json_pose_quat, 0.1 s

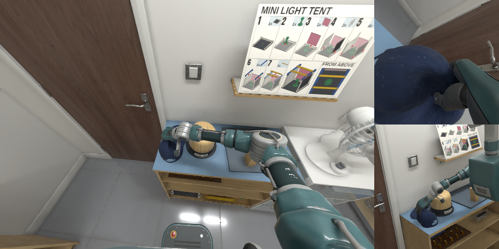R 564 117 69, 37 -8 -92, 18 98 -1, 18, tips 7 45 122, 23 76 125, 3 79 124, -15 73 120, -33 69 111. Base. Camera 133 1 707, 66 3 -75, 4 -100 0
{"arm": {"position": [0.564, 0.117, 0.069], "rotation": [0.193, 0.090, 0.977, -0.021], "gripper": 0.018, "thumb": [0.007, 0.045, 0.122], "index": [0.023, 0.076, 0.125], "middle": [0.003, 0.079, 0.124], "ring": [-0.015, 0.073, 0.120], "little": [-0.033, 0.069, 0.111]}, "base": [0.000, 0.000, 0.000]}

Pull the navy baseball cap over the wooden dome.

{"arm": {"position": [0.564, 0.117, 0.076], "rotation": [0.193, 0.090, 0.977, -0.020], "gripper": 0.001, "thumb": [0.008, 0.050, 0.120], "index": [0.022, 0.064, 0.124], "middle": [0.003, 0.067, 0.123], "ring": [-0.013, 0.061, 0.118], "little": [-0.027, 0.057, 0.108]}}
